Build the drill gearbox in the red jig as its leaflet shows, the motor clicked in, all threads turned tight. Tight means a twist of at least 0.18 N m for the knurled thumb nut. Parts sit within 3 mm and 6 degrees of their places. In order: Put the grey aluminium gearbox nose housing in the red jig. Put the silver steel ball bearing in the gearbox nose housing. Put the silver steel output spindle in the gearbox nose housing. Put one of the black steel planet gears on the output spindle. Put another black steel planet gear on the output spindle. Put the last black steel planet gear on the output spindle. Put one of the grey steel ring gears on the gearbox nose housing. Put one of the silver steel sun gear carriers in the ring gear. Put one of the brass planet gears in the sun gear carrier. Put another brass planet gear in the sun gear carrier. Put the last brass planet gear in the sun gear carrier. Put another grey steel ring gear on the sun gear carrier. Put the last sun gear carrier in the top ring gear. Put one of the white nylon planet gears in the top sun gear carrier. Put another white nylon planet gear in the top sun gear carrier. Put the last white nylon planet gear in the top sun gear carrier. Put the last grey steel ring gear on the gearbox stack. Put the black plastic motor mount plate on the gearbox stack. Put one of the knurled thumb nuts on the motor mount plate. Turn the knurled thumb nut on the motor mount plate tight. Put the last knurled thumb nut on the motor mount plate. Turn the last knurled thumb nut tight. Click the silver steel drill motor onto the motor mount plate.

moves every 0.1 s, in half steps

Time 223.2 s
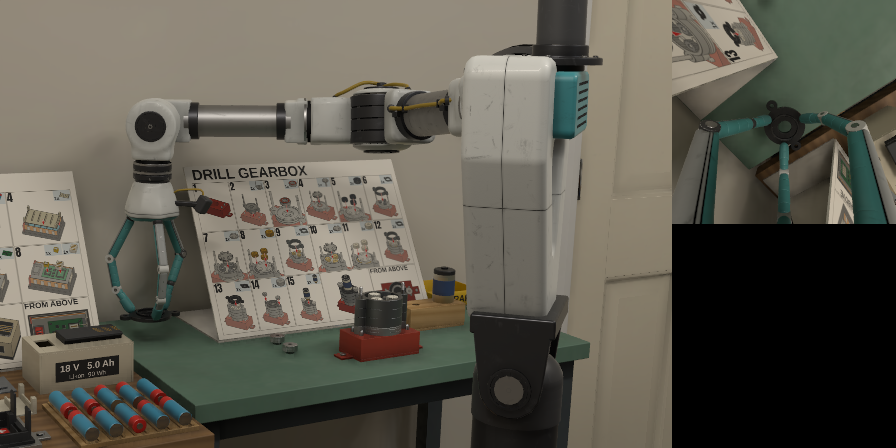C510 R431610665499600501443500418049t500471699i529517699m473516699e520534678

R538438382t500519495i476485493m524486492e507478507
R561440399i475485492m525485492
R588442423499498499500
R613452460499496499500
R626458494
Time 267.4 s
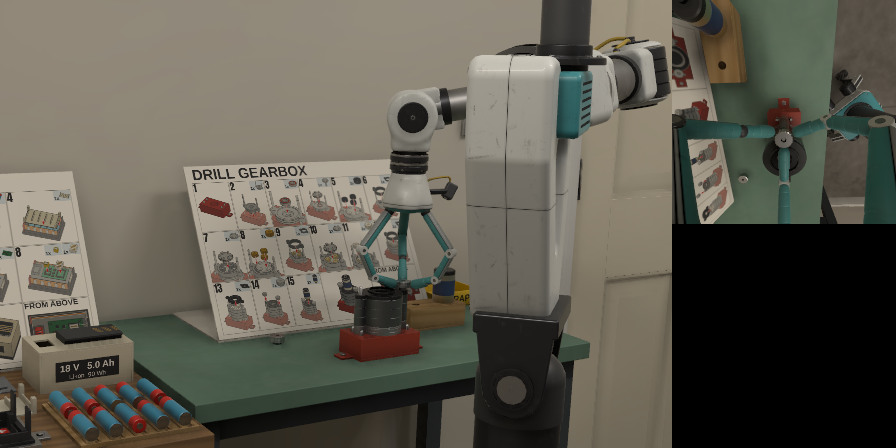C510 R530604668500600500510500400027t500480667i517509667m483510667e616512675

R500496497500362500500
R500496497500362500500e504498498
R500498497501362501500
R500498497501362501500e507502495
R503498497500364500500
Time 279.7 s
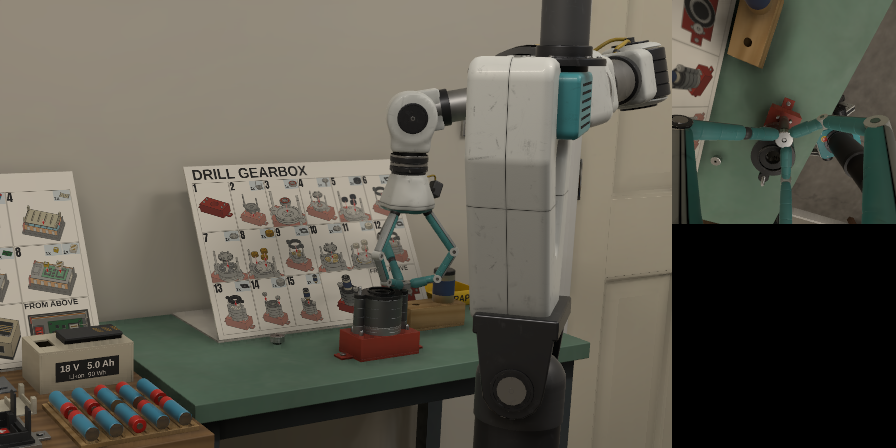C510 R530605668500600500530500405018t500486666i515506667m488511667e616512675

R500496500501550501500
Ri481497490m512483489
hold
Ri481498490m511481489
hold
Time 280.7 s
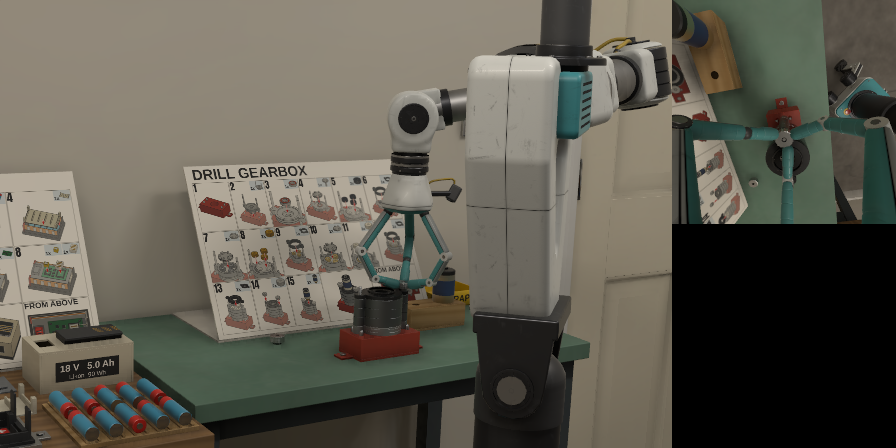C510 R530605668500600500479500402018t500485666i513508666m489512667e617513675

R500496500500544500500i482497491m510479488
hold
hold
hold
Rm509478488
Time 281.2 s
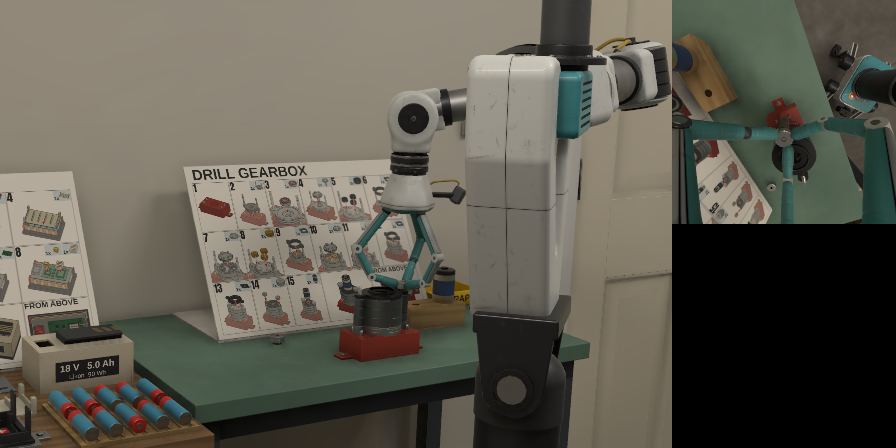C510 R530605668500600500461500408018t500485666i513509666m490512667e617513675

R500496500500506500500
R500496500500528500500
R500496500500554500500
R500496500500572500500
R500496500500576500500e506506497
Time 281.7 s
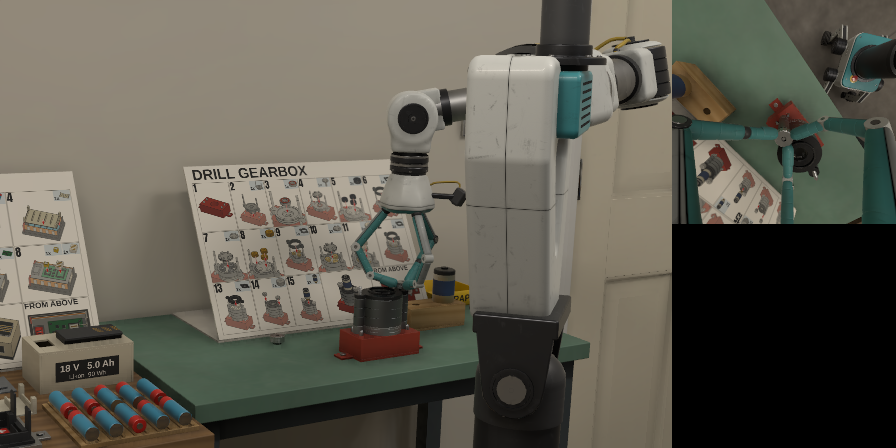C510 R530605668500600500436500423018t500485666i513509666m490512666e617512675

R500496500500556500500
R501496501500532500500
R503496500
hold
hold
R501494501t500510495i487497493m509487491
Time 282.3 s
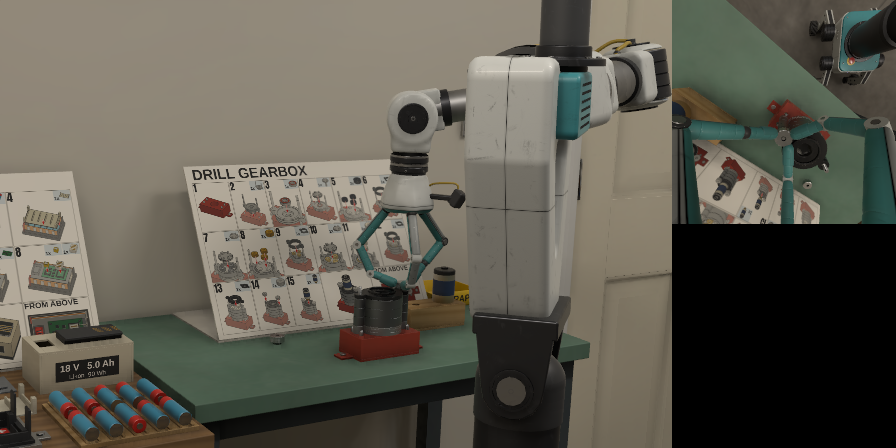C510 R530605668500600500423499436018t500484667i513508666m491512666e617513675

R501492501t500503499i495499499m502494498
Rt500499500i500500501m499500500
Rt500498500i501500500m498500500
Rt500498500i500501499m498501500
Rt500497500i501501499m498501500
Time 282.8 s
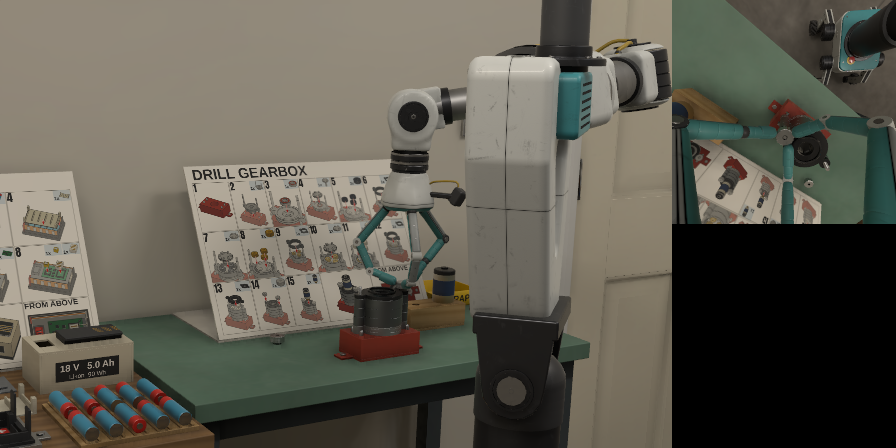C510 R530604669499600500422500437023t500482667i516509667m489513667e617513675

R500496497t500494500i504503499m493503500
R500492497i506503499m492501500
R496482496501494499500i504502500m493500500
R490472496501484499500t500499501m496498501
R479474497500468500500
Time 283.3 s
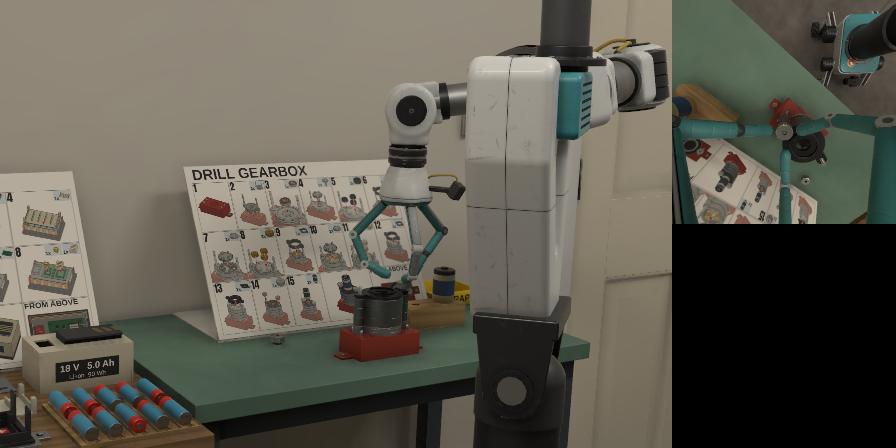C510 R529601669500600500426500433035t500476667i521512667m480513667e616513675

R469482498500452500500
R457494499500434500500m499499500
R449500499500420500500
R442506498500412500500
R441508499500408500500
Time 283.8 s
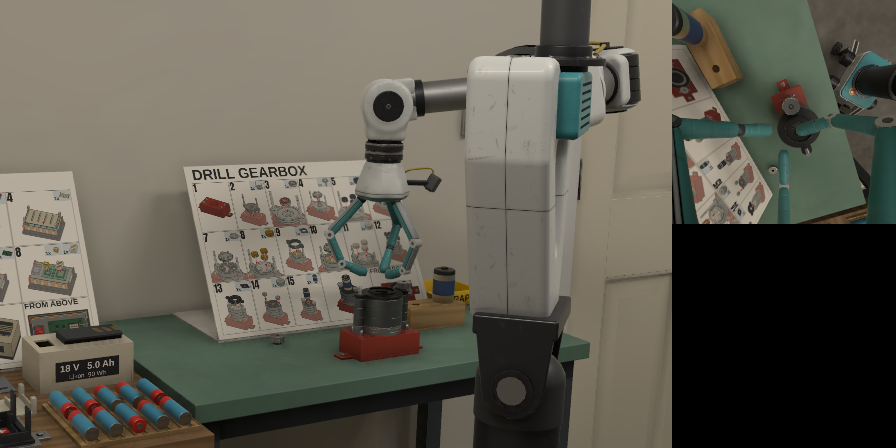C510 R519601669500600500470500404036t500476668i521512667m479512668e607515680

R439510498500406500500
R439510498500406500500
R438510500501406501500
R441510499501406501500
R441510499501404501500
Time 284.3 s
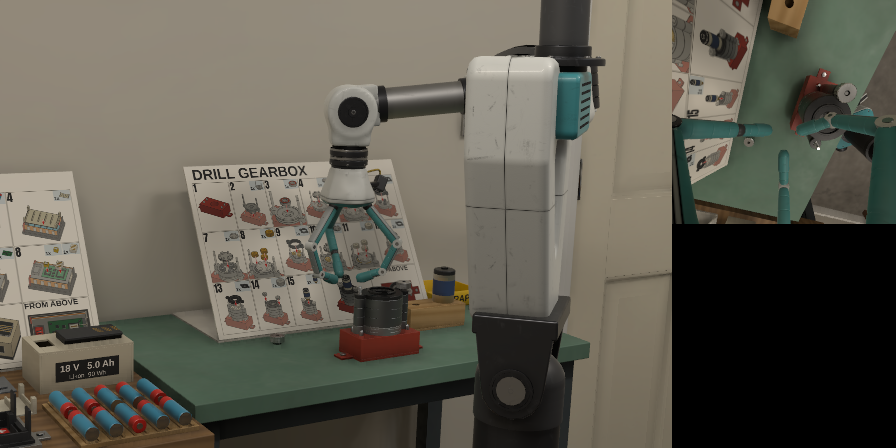C510 R505603669500600500539500408036t500476668i521512667m479512668e593518686

R441510499501404501500
R438510500501406501500
R438508500500406500500
R441510499500406500500e441512511
R441512499500406500500e444508508
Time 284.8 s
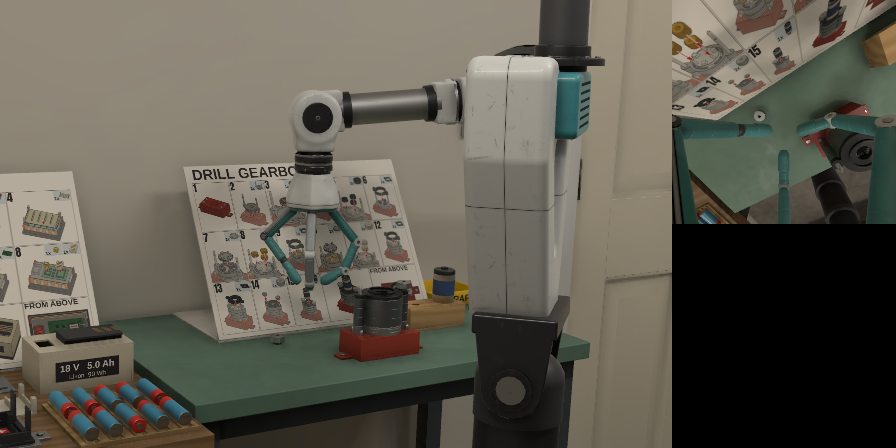C510 R492606670501600500590499456036t500476668i521512667m479512668e579522689

R443516499501410501500e448506506
R446522499501416501500
R455532499501428501500
R465538500501442501500
R480542498500464500500
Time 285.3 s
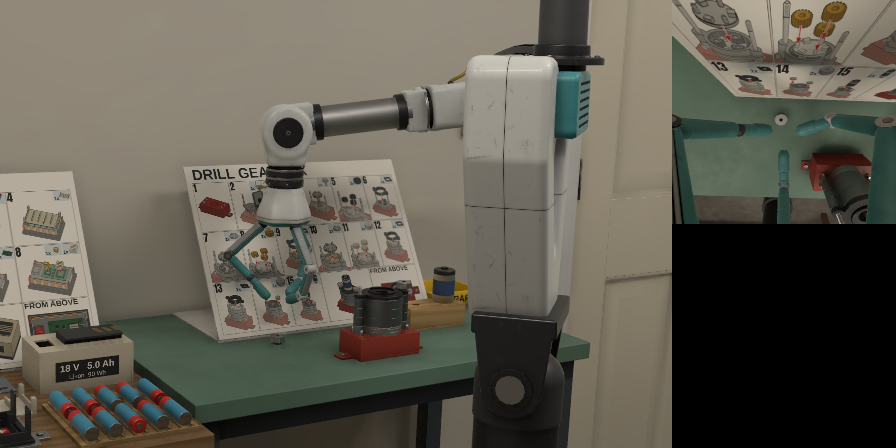C510 R481613670500600500600500510036t500476668i521512667m479512668e567525690

R490542496499480501500
R497534497
R500522497
R501510499
hold
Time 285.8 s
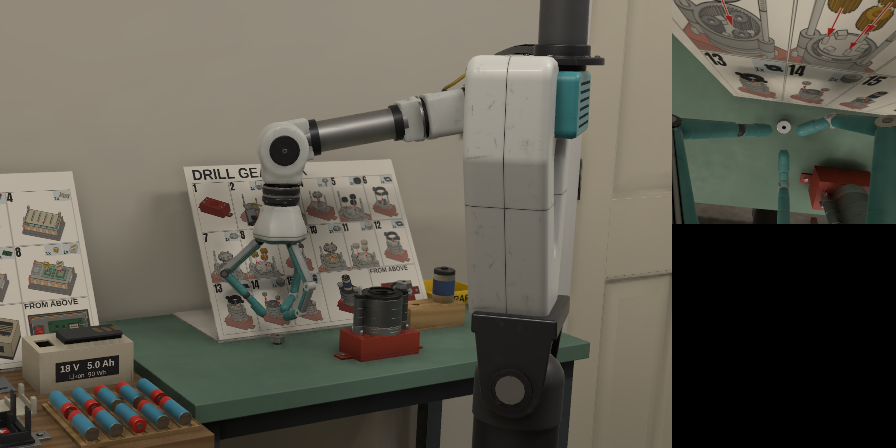C510 R481619670500600500599500515036t500476668i521512667m479512668e565527690

hold
hold
hold
R500518497
R500538497503500500500
R500548497
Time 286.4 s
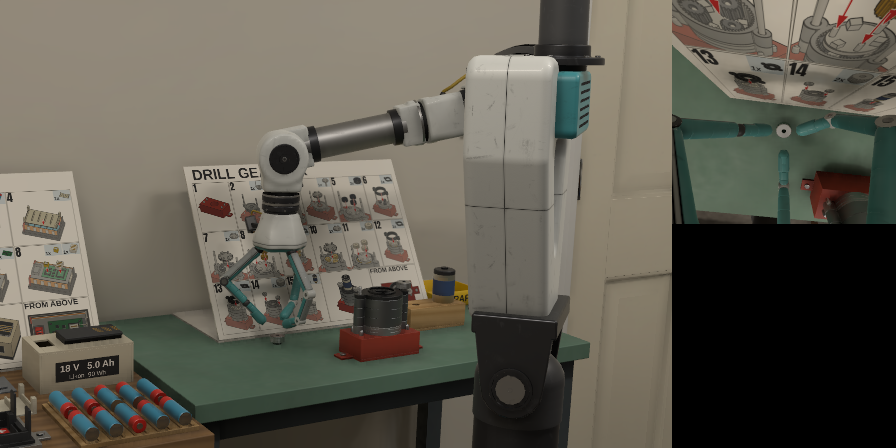C510 R480623670500600500599500515036t500476668i521512667m479512668e565528690

R500542497
R501530496
R501518496
hold
hold
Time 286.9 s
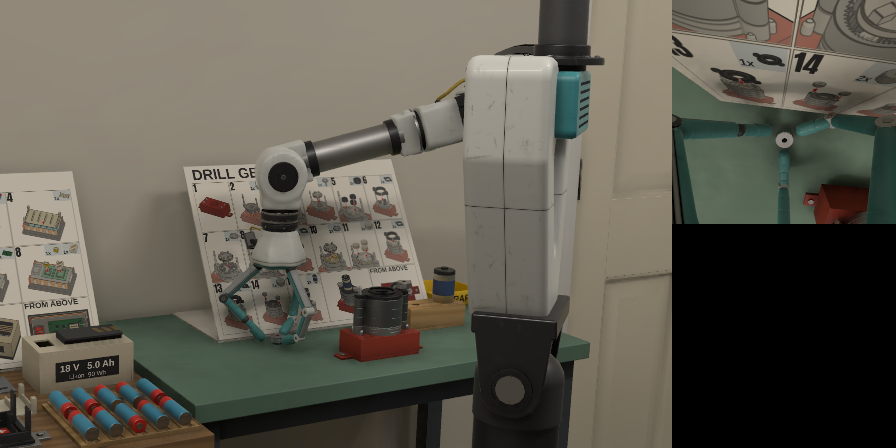C510 R480629670500600501599500515036t500476668i521512667m479512668e563530689

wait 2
Rt500505500i496497501m505498500
Ri492495501
Rt500505500i496498500m505498500
Rt500505500i495498500m504497500
Rt500503499i498499499m503498499
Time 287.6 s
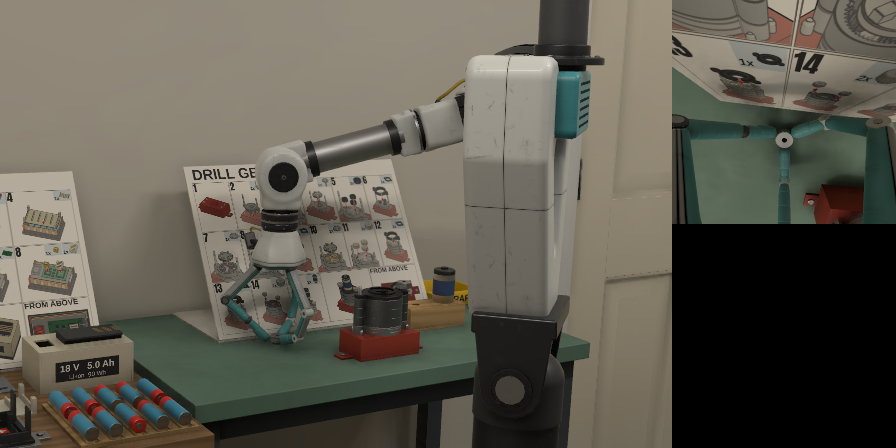C510 R480629670500600501599500515023t500483668i515509668m484509668e563530690

Rt500505497i494497497m505497497
Rt500506496i492495495m507496495
Rm507496496
hold
R501496499
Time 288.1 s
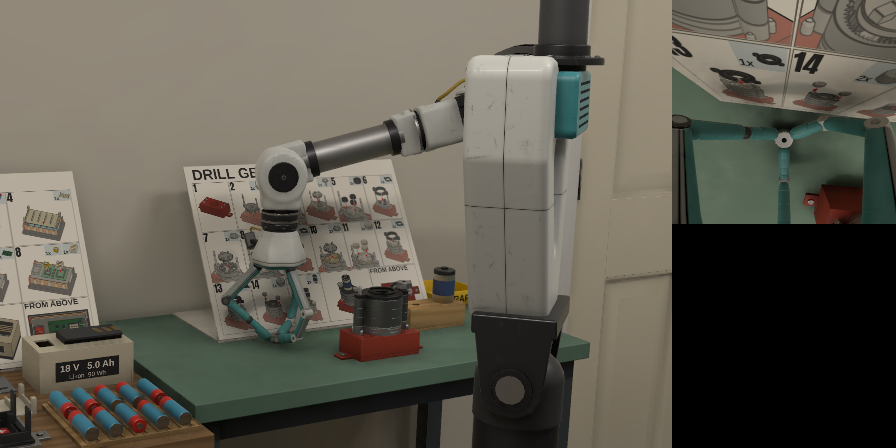C510 R480629670500600501599500515019t500485666i514508667m486508666e563530689

R501490499
R501482499
R503462497500498500500m507496497
R504438496500494500500i492495496
R508418494500482500500
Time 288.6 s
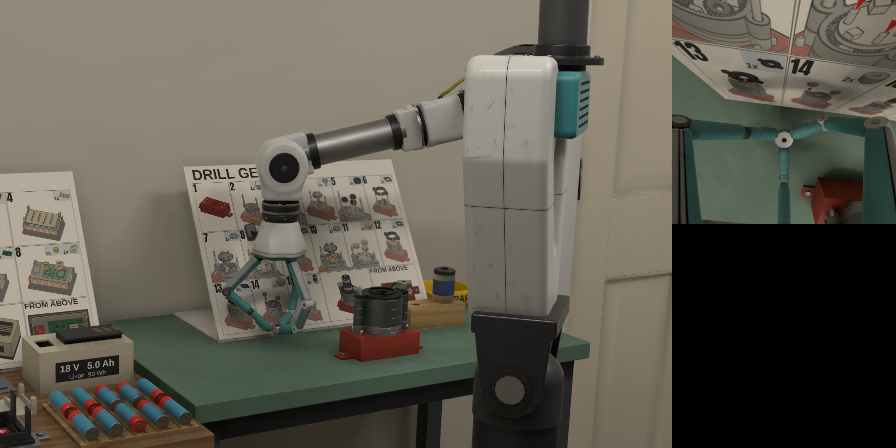C510 R481624670500600501599500516018t500485666i514508667m486508666e564528690

R515406492500464500500
R525414491499442499500
R531428490499424499500
R536448490500412500500
R538460489500406500500
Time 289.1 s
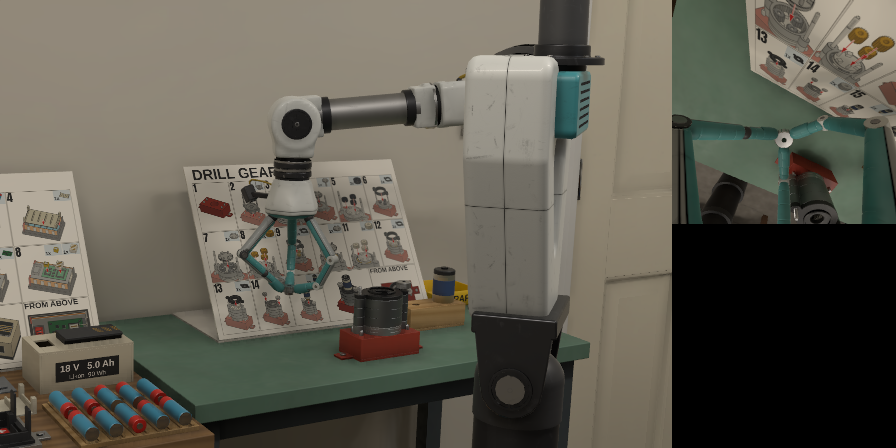C510 R485607669500600500583500556018t500485666i514508667m486508666e571524690

R539470487500402500500
R539474487501402499500
R539474487501402499500
R539474487499402499500
R539474487499402499500
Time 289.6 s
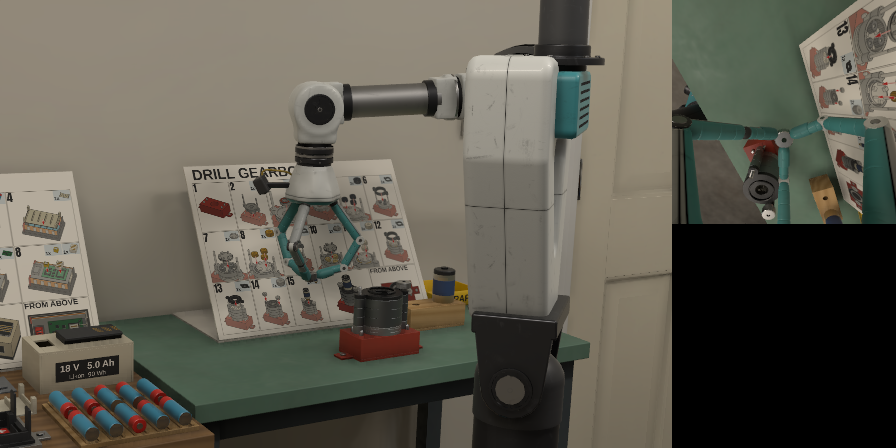C510 R494602667500600501525500597018t500485666i514508667m486508666e579521689

R541474489499402499500
R541474489500402500500
R541474489500402500500
R539474487500402500500
R539474487500402500500
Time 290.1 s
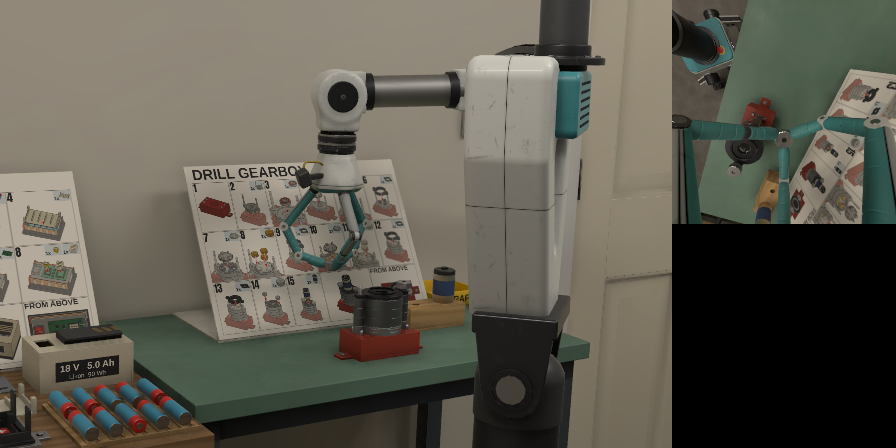C510 R502597665500600500453500589018t500485666i514508667m486508666e588519687

R539476487499404499500
R538476489499406499500
R535480489500414500500e538496489
R529484489500428500500e534500490
R522492491500446500500
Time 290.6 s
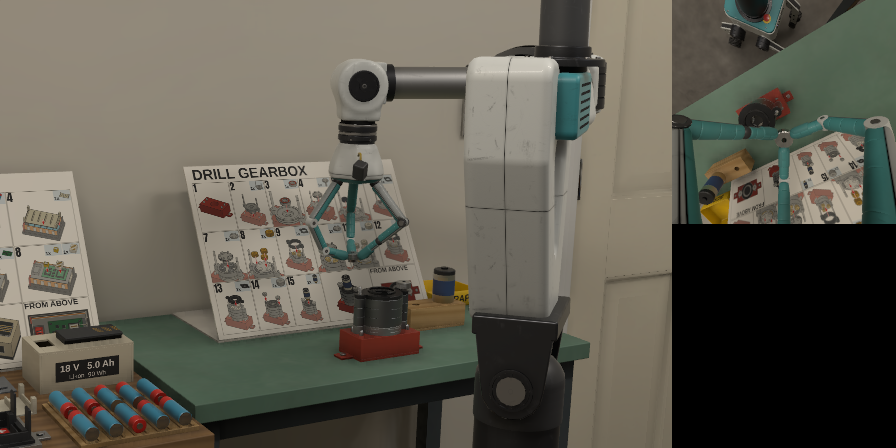C510 R510593663500600500409500541018t500485666i514508667m486508666e596517685

R514500494500462500500
R508508497500478500500
R504510496
R503508497
R501504496
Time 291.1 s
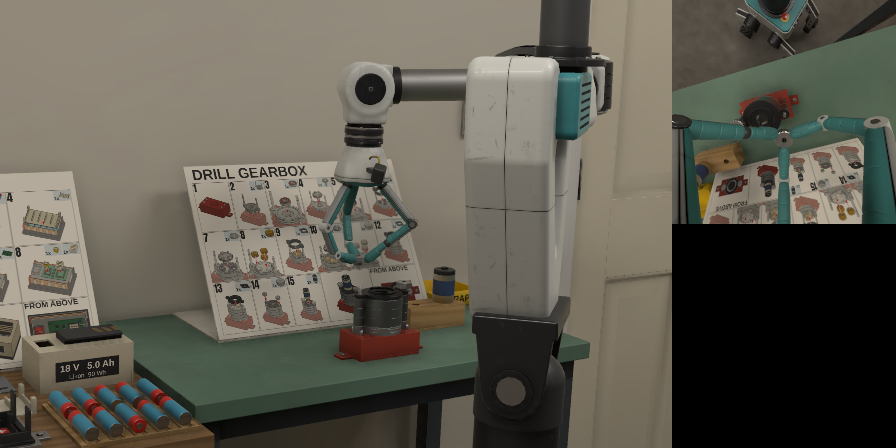C510 R512594662500600499403500524018t500485666i514508667m486508666e598517684

Ri491496495
hold
hold
hold
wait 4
R504510484
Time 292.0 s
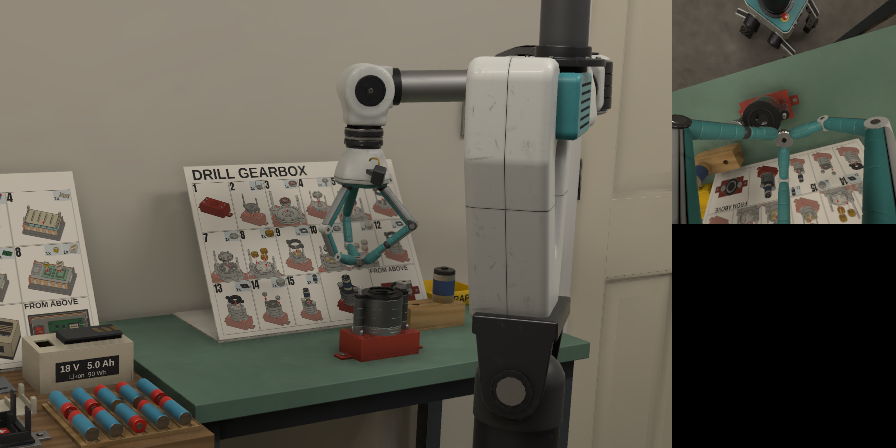C510 R512594662500600499403500524018t500485666i513508667m486508666e598517684

R506520473500502500500
R507528471
R506526479
R504520487
R501514493
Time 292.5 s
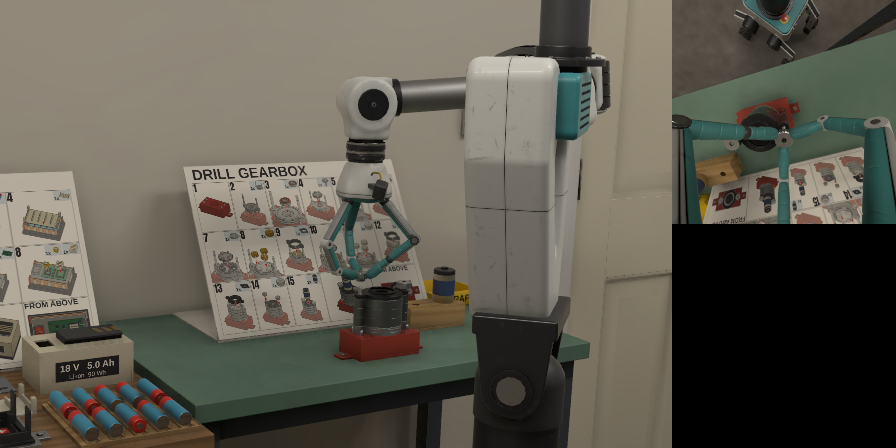C510 R513600658500600499403500525018t500485666i513508667m486508666e597518685

R501510496
R501508499
R501506499
R501506499
hold
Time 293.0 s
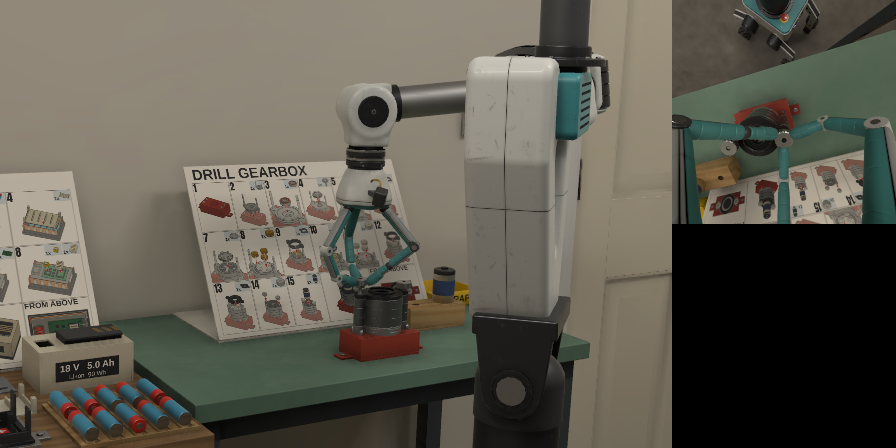C510 R513602658500600499403500525018t500485666i513508667m486508666e597518685

hold
R501498496
hold
hold
R501504496
R501508499500504500500
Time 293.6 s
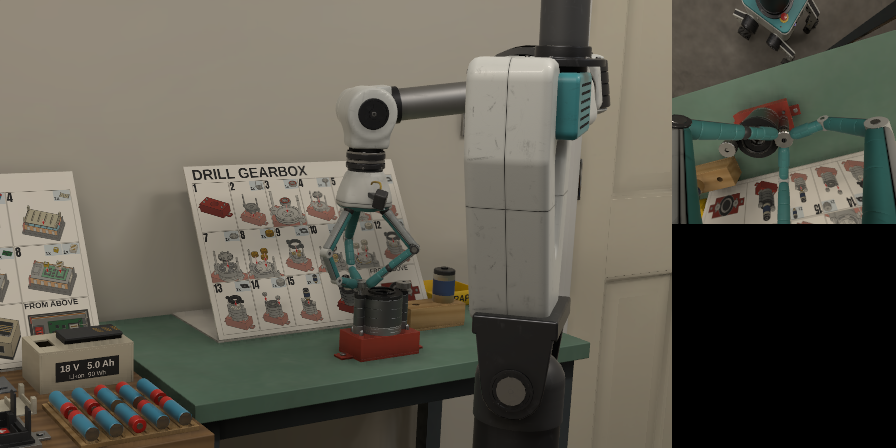C510 R513603658500600499403500525018t500485666i513508667m486508666e597518685

R503506497501514501500
R503500497503532500500t500504498i492495494m507497497
R503498497501566499500
R501498496500598500500
R501498496500620500500
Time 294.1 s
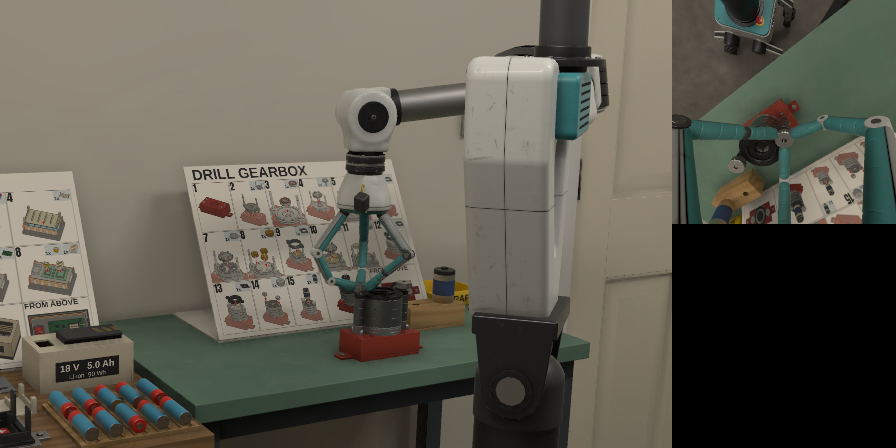C510 R513604658500600500422500563019t500485666i514507666m487509666e596518685

R501496496500628500500t500502500i493497497m504497499
R500496497500630500500t500503499i492497496m505496498
R500496497500630500500i492496496
R501498496501632501500t500505497i491496495m507496496
R501498496501632501500
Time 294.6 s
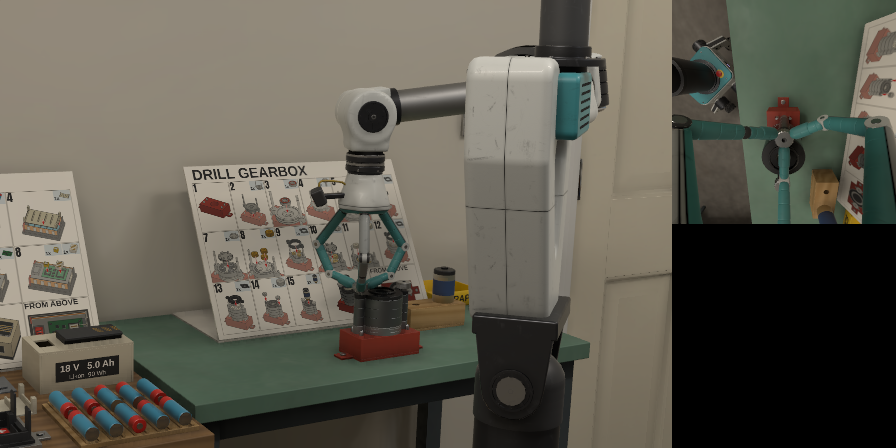C510 R513604658500600500508500600019t500485666i514507666m487508667e596517685

R501498496501632501500t500505498
R501498499500630500500
R501496499500630500500
R501496499500632500500
R500498497500632500500
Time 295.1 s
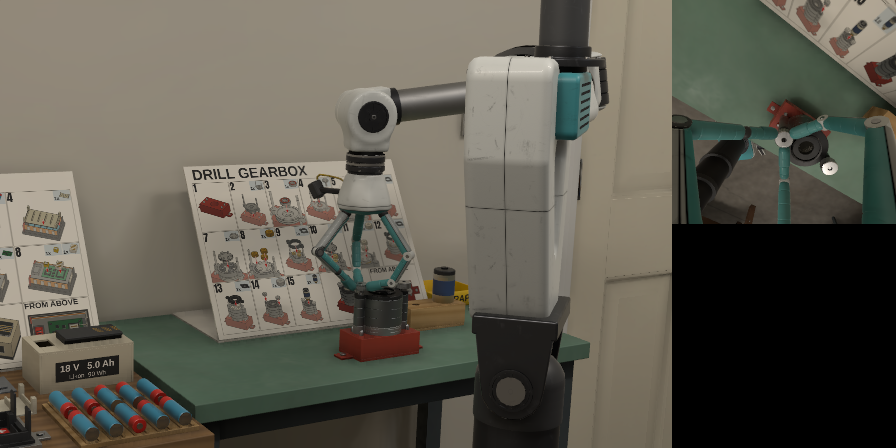C510 R513604658500600500587500549018t500484667i514507666m487508666e596517685

R500498497500632500500
R501496499500632500500
R501496499501630501500
R503496497501630501500
R503498497500630500500
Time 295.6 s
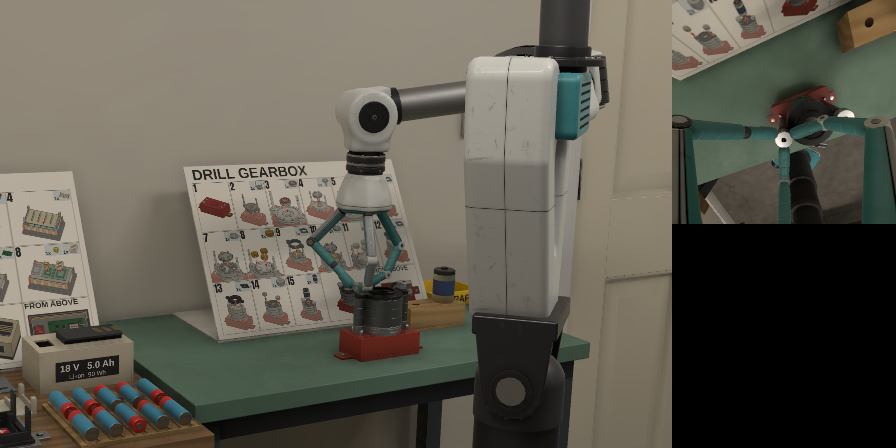C510 R513604658500600500590500456018t500484667i514507666m487508667e596516685

R503498497500632500500
R501496499500632500500
R503496497500632500500i491497496m506495497
R503496497500632500500
R503496497500632500500
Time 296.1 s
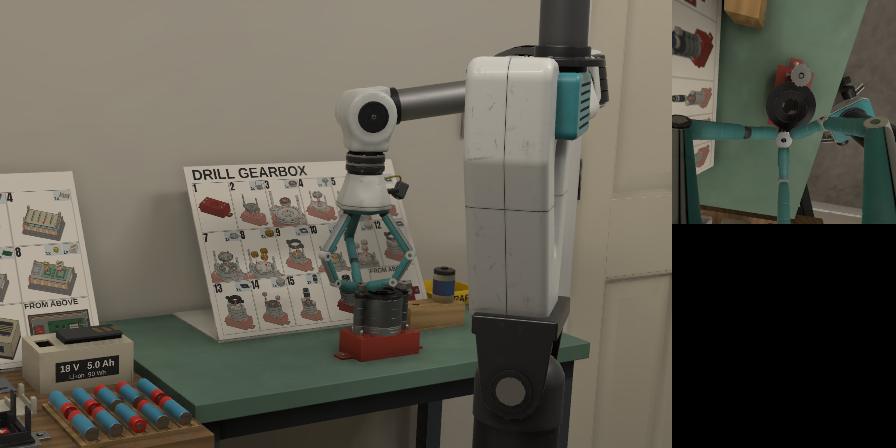C510 R513604658500600500514500401019t500484667i513508666m486508667e596516685

R501498499500632500500
R500498497500630500500
R500498497501630501500
R503496497501630501500
R503496497500624503500e513508498
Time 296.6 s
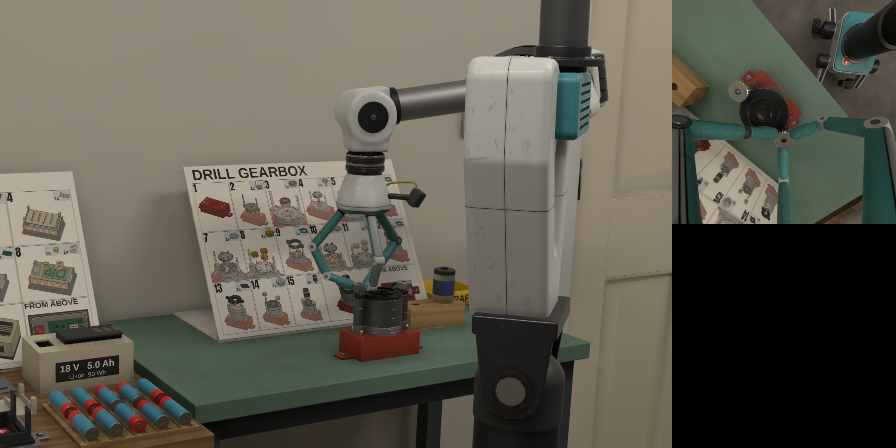C510 R513604658500600501426501433019t500485667i513508666m486508667e595516685

R503496497499588501500e513518498
R501498499499548501500i492495496m508496496
hold
hold
Rt500504498i493497496m506496496
Rt500502499i494497497m505497497
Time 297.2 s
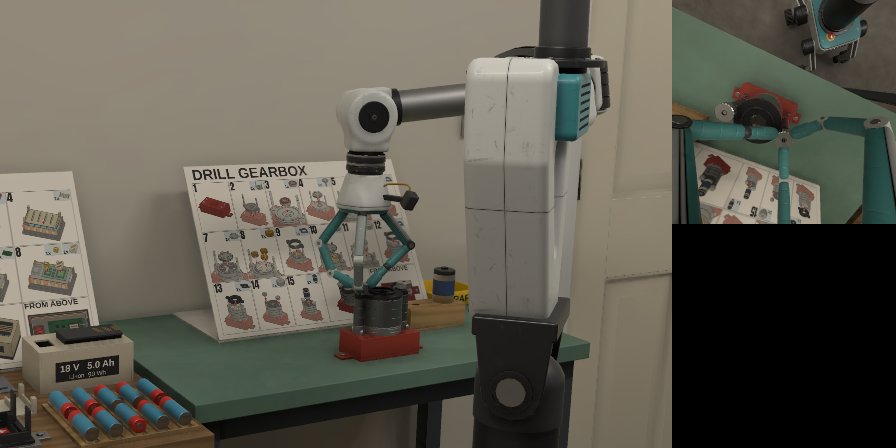C510 R513604658500600500409500458019t500485667i514508667m486508667e597518685

R501498496500492500500t500501500i497499499m502499499
R501496496500480500500t500501500i499500500m500500501
R501496496500450500500t500499500i501500500m499500500
R503498497500414500500t500498500i501500500m499501500
R501498496500384500500t500497500i502500500m499501500
